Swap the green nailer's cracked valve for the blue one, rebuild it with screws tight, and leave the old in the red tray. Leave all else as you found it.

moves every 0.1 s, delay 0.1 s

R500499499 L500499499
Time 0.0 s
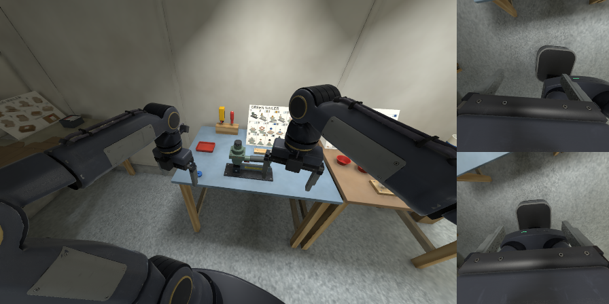C540 R542588321500600500594500465110e571536249 L459603336500600500594500465110e432539262 E522540

R500497499 L500497499
R501491498e500491500 L500491498e500491500
R501483498e500482499 L501482498e500482500
R500475498e500477500 L501475498e500477500
R500471499e500478501 L500472499e500478500
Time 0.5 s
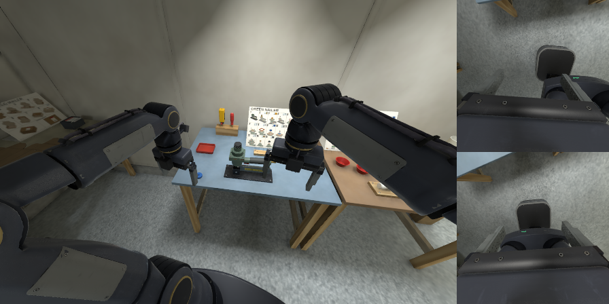C540 R542587321500600500594500465110e571536249 L459603336500600500593500465110e432539262 E522540

R500474499e500478500 L500474499e500478500
R500477499e500478500 L500476499e500478500
R500478498e500478500 L500478498e500478500
R501478498e500478500 L500478499e500478500
R501482498e500478499 L501481499e500478500
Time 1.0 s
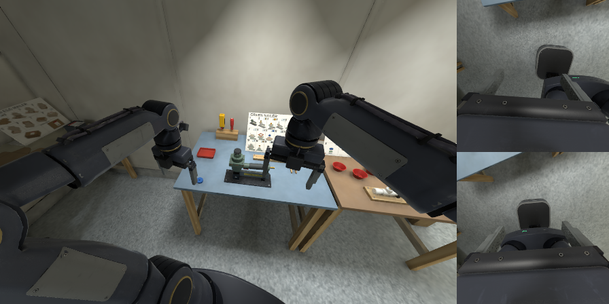C540 R542586321500600500594500465110e571536249 L459602336500600500593500465110e432539262 E522540

R500488499e501482499 L501488499e500482500
R500495499
hold
L500499498
hold
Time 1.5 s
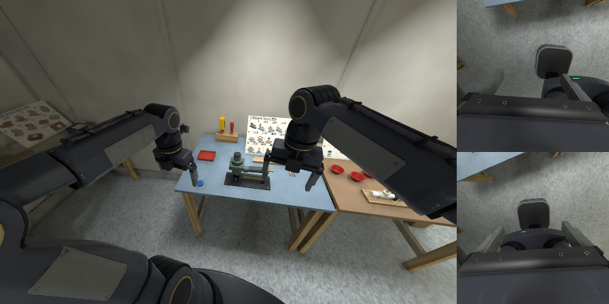C540 R542588321500600500594500465110e571536249 L459603336500600500594500465110e432539262 E522540

hold
B502501502
B507503508
B516507517
B525511527
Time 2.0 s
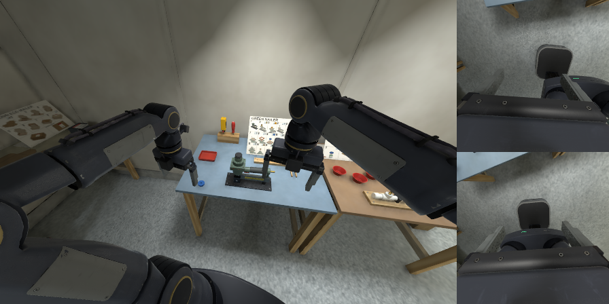C540 R542588321500600500594500465110e571536250 L459603336500600500594500465110e432540263 E522540

B533515536
B541519545
B548523553
B553526559
B557528563
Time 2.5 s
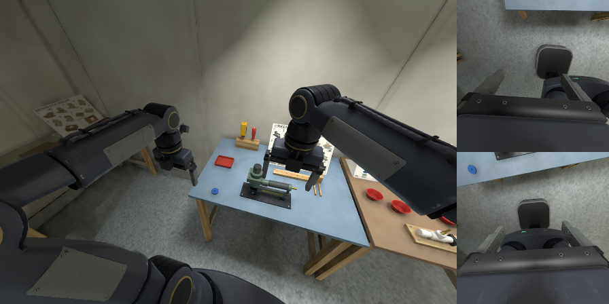C540 R542588321500600500594500465110e571536245 L459603336500600500594500465110e432540261 E522540

B560530568
B564532572
L499500501 B563531570
B564531571
B561530568
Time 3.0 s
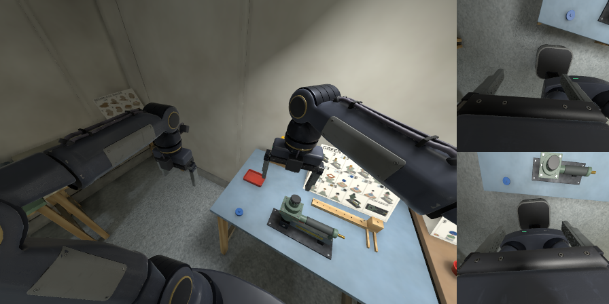C540 R542588321500600500594500465110e571536243 L459603336500600500594500465110e433539260 E522540

B560529567
B555527562
B549524554
B543521548
B536517540
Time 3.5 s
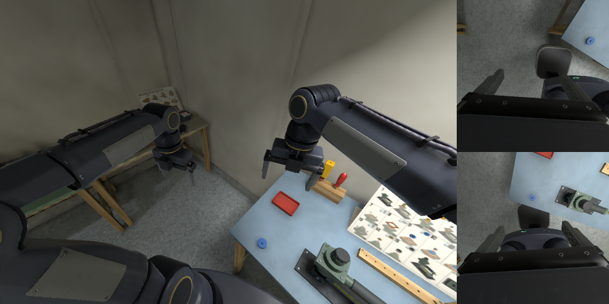C540 R542588321500600500594500465110e571536244 L459603335500600500594500465110e432539260 E522540

B529513531
B521509522
B510504512
hold
hold
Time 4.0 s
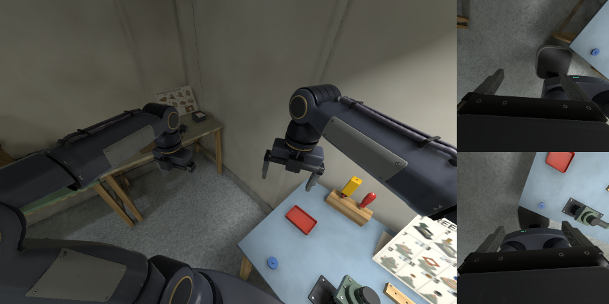C540 R542588320500600499594500465110e571536247 L459603335500600500594500465110e432539261 E522540

hold
hold
E498500
R500499498 L500499498 E484503
E456509
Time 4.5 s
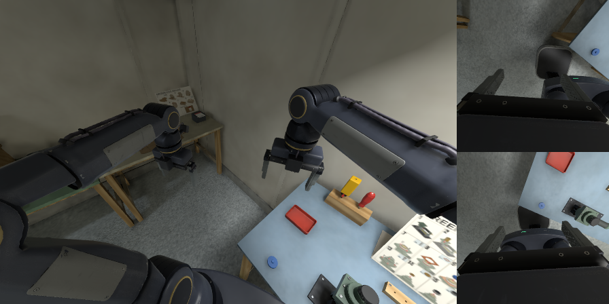C540 R542588321500600500594500465110e571536249 L458603336500600500594500465110e432539262 E521540

E422517
E390524
E366529
E353531
E356531
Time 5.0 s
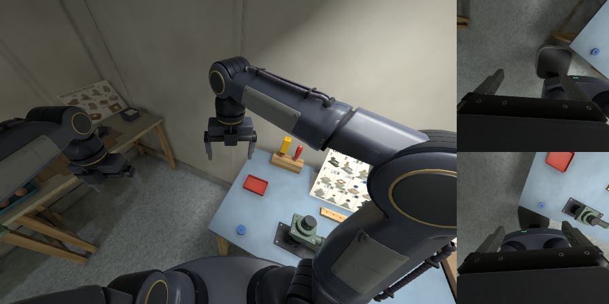C547 R486585329500600500598500520110e549534284 L408600297500600500598500520110e425537220 E489547

E372527
E399522
E436514
hold
hold
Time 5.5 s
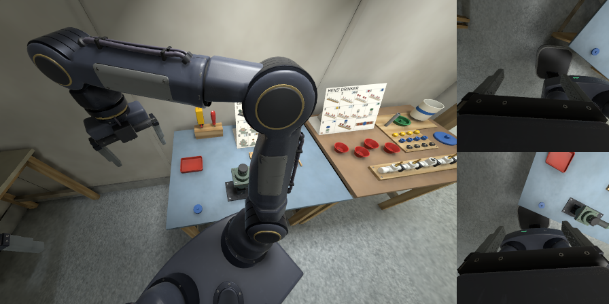C553 R440583310500600500576500565110e517532301 L387598244500600500576500565110e438535186 E460553

hold
hold
hold
hold
R502502507501501501486 L504501507502503501500
R503506516501502501500 L508504515504507503500
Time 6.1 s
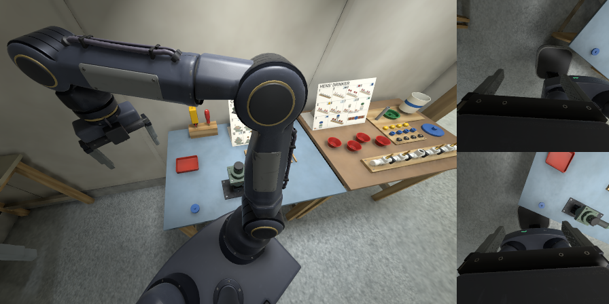C553 R439583310500600500575500566110e516532301 L387599244500600501576499565110e439535185 E459553

R504512529502504502500 L513506524506511505500
R504517540503505503500 L515508530508514506500
R505520547504506503500 L517508534509515505500
R505521550505506503500 L517509535509515505500
R505521550505506503500 L517509534510516505500
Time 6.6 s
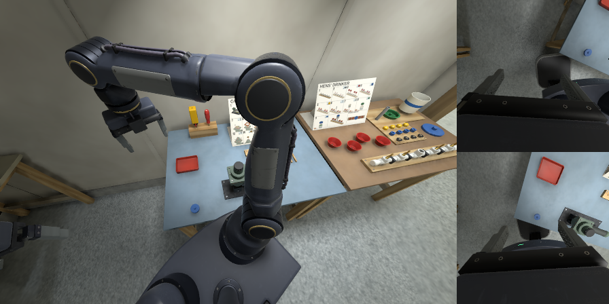C553 R440592331496600506581500559096e517533305 L394603260492599515589500545110e438535184 E459553

R505520550505506503500 L517508533510516504500
R505520549504506503500 L518508534510515503500
R505521551505506503500 L518509535510515502500
R505520549505506503500 L518508533511515502500
R505520549505506503500 L518508533511516502500
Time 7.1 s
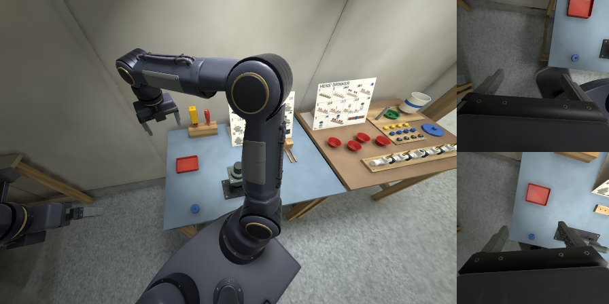C553 R441602355492599513586500550096e515534310 L401607276493594532598500521110e435535186 E459553

R505520550505507503500 L519508533511516501500
R505520550505506502500 L519508534511515500500
R505521550505506502500 L519508534511515500500
R505521549506506502500 L519508533511516499500
R505520550506507503500 L520507533511516498500
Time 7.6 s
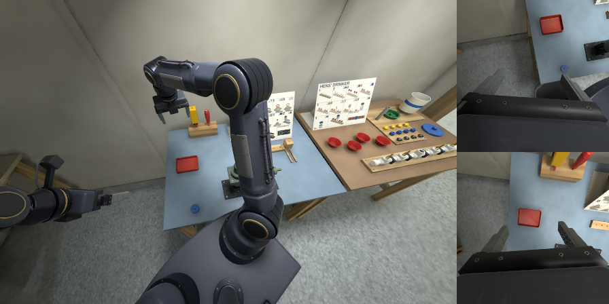C553 R443615384490597524592500539096e506541320 L412613296506585552599500490110e428534195 E459553

R505520550505507503500 L520507533511515498500
R506520549505506502500 L520507532511515498500
R506521550506506501500 L520508533511516497500
R504520550506506502500 L520507532510516496500
R504520550506506502500 L520507531510515495500
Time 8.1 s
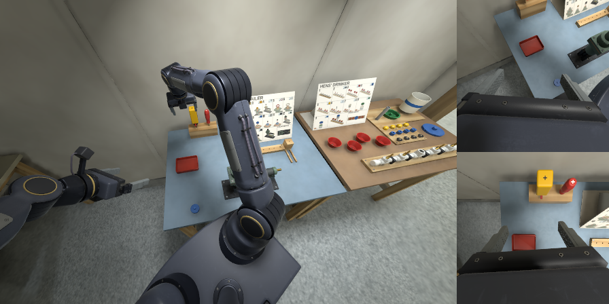C553 R445626411490594533596500528096e498552332 L422617314526574562592500462110e418535210 E459553

R505519547505506502500 L516505525508512496500
R505518545505506501500 L512504518506509497500
R504513534504504501500 L507501509
R502508520503502501500
R501502509
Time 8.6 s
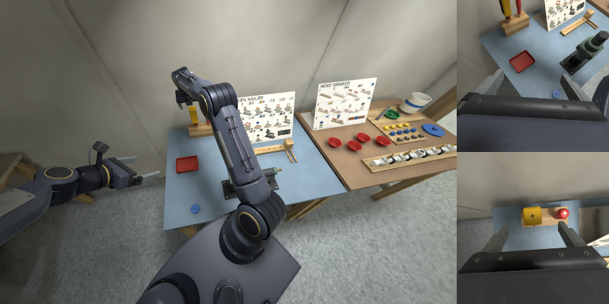C554 R447634430492591540598500520096e494564341 L427619322537567564587500450110e411538217 E459553

R500500502501501500500
hold
hold
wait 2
R501498498 L501499498500501500500
hold
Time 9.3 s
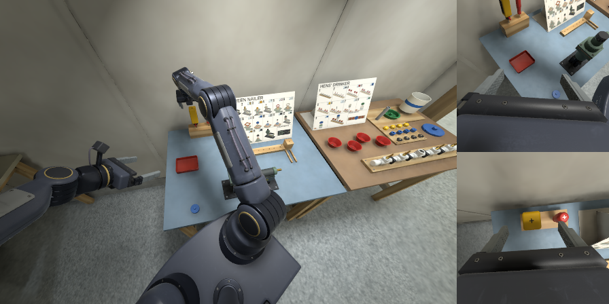C553 R447635432492591541598500519096e493566343 L427619322537567564587500450110e411538217 E459553

R501498498
hold
hold
hold
R500507497500499500468
R499517497
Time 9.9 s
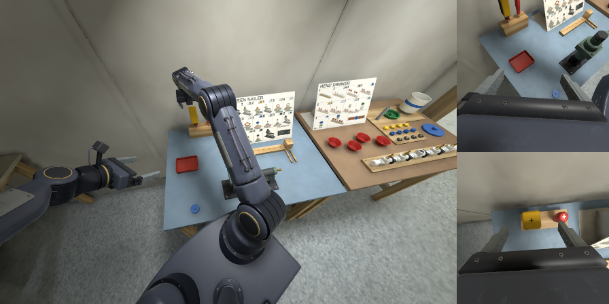C553 R447635432492591541598500520096e493566342 L427619321537567564586500449110e411538217 E459553

R498527502500499500500
R498533509
R497535513
R497532513
R498525510
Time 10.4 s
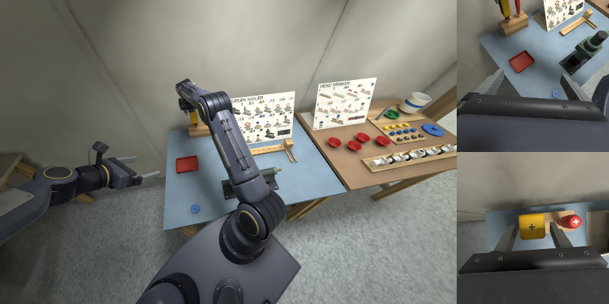C553 R446650435492591541598500521064e491574346 L427619321537567564586500450110e411538217 E459553

R499516507
R500507503
hold
R501499499
R500499499500499500460
R500499499500499500460
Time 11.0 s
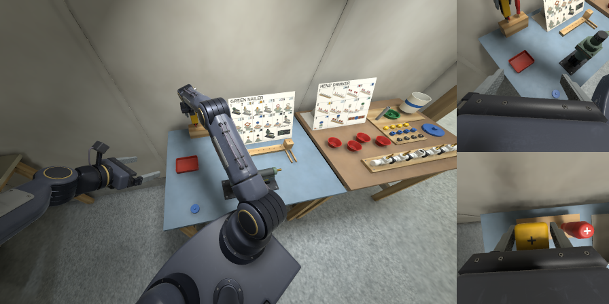C553 R445657438491591541598500521064e489581349 L427619321537567564586500450110e411538217 E459553

R501499499500500500460
R501498499501500500460
R501499499501500500460
R501499499500500500490
R501499499500500500490
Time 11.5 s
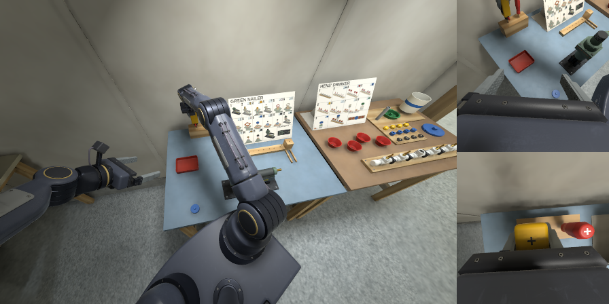C553 R445657438491591541598500522042e489581349 L427619321537567564586500449110e411538217 E459553

R500499499500500500490
hold
hold
hold
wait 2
R501491499
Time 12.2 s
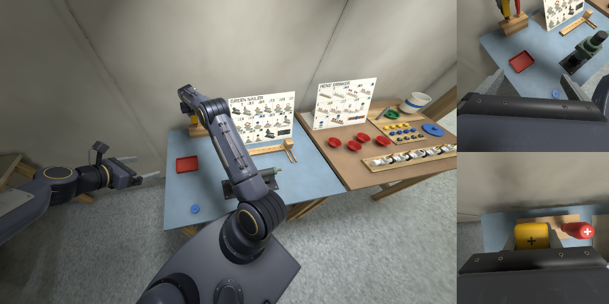C553 R445657438491591541598500521042e489581349 L427619321537567564586500450110e411538217 E459553

R501482499
R500470499
R500464498
R501462498
R502464495 L501500500
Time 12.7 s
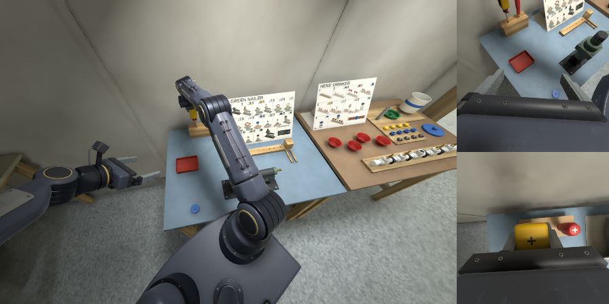C553 R445643438491591541598500521042e490576348 L427619321537567564586500450110e411538217 E459553

R509465486500496500500 L506501505502501499500
R517467475500493500500 L513502513503503498500
R525472465500491500500 L524504524506505497500
R528477458500490500500 L534506535508507495500
R531481454499489500500 L539508541508508494500
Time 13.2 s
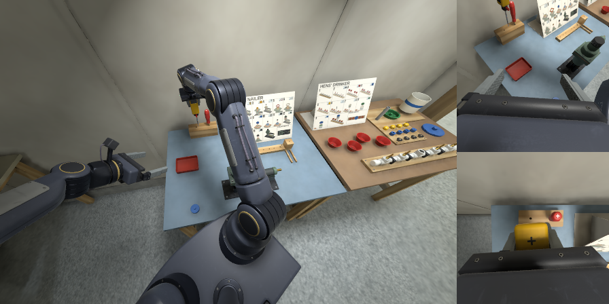C553 R453629427487591540595500531042e499560341 L434620329543562566583500445110e407541222 E459553

R530484454499489500500 L539508542508508494500
R531484454499489500500 L541508543509508493500
R531484454499489500500 L541508542509508493500
R531483454499489499500 L540507542509508492500
R531484455499490499500 L539507541508508492500
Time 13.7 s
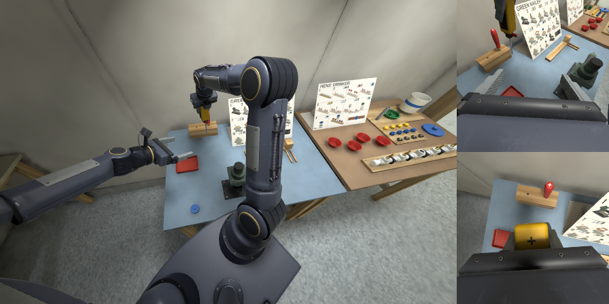C553 R471621402479591536586500551042e525539321 L456625354561545565573500432110e394563251 E459553

R530484455500490500500 L539507541508508492500
R529485458500490500500 L538507538508508493500e509543545
R522488468499492499500 L529505529506506494500
R513492479499495499500 L518503519504504496500
R505495489 L508501509
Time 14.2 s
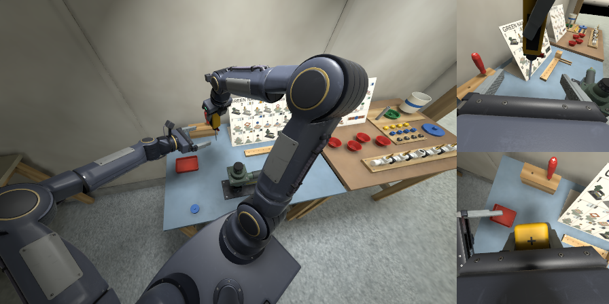C553 R483615384474591532577500564042e541534305 L472629372573530561564500423110e396582271 E459553

R501497495500499500500
hold
hold
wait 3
L499498498
hold
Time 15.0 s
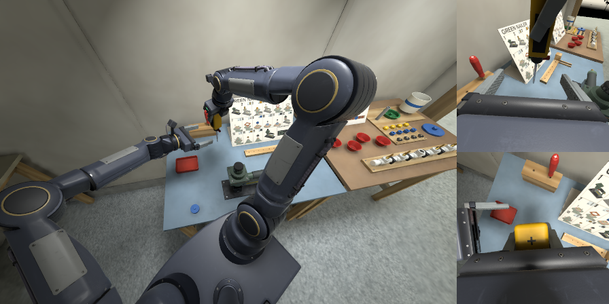C553 R484615383474591531577500564042e542534305 L473629373573529561564500423110e397583272 E459553

hold
hold
L506499504
L512499511
L522500520
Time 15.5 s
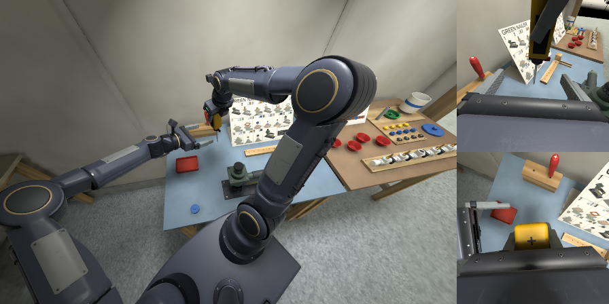C553 R484615383474591531577500564042e542534305 L474629375573529561564500423110e398582273 E459553

L527500525
L524500523
L515499517
L504498512
L497498509
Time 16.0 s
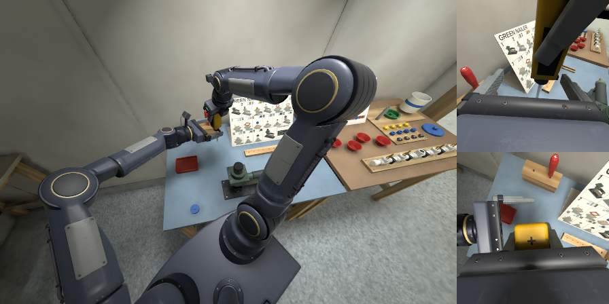C553 R484615383474591531577500564042e542534305 L484629387573530561564500423110e411585283 E459553

R500498498 L494498507
L494500505
L495500504
hold
L499499499
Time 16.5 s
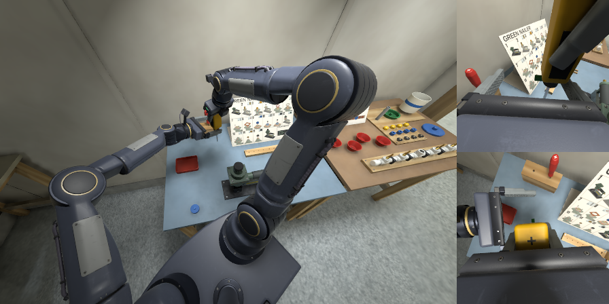C553 R484615383474591532577500564042e542534305 L482629389574529561564500423110e412586284 E459553

hold
L499498497
L500499492
L499499485
L491499476
L481498471500501501500
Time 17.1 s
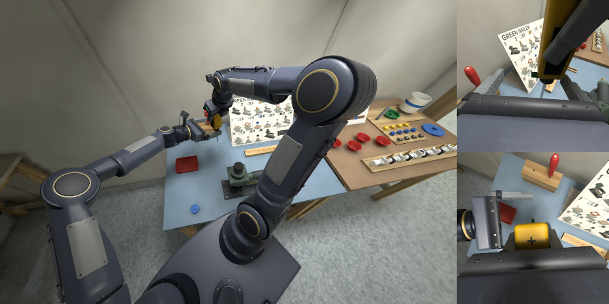C553 R484615383474591531577500564042e542534305 L481629386573530561564500423110e410586282 E459553

L477499470498505505500
R501498497 L480500471496509509500
R506497494500496500500 L485500475494511512500
R511495490500491500500 L490501480494512513500
R515493484500487500500 L492500483493513513500
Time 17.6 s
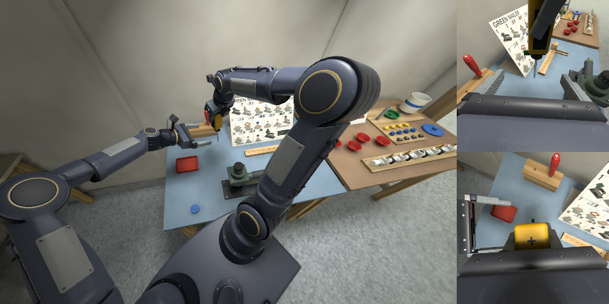C553 R486614382472591530573500569042e544534303 L472629371575545548552503415110e406573273 E459553

R519493480500484500500 L493500484493513513500
R521492478500482500500 L493500485494512514500
R522492478500482500500 L493501485494512514500
R522492478500481500500 L492500485494512514500
R521493478500481500500 L492499485494511513500
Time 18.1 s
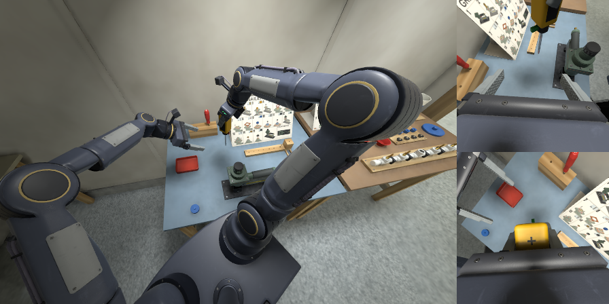C553 R496611373464591521551500586042e550534295 L468630365571565527533503406110e414567275 E459553

R521493479500482500500 L493499487495510511500
R522493478500482500500 L494500490496508509500
R522493478500482500500 L497500494
R522493478500482500500 L500499497499501501500
R521494478500481500500
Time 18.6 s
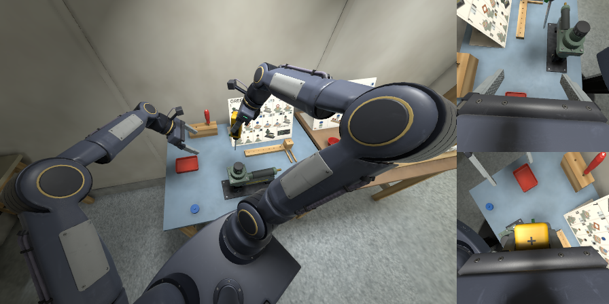C553 R508608361459591507517500599042e557535285 L465630360563576513521500402110e420566277 E459553

R522495478500481500500
R522496478500482500500
R521498478500483499500
R517501481500485499500
R512502485500489500500
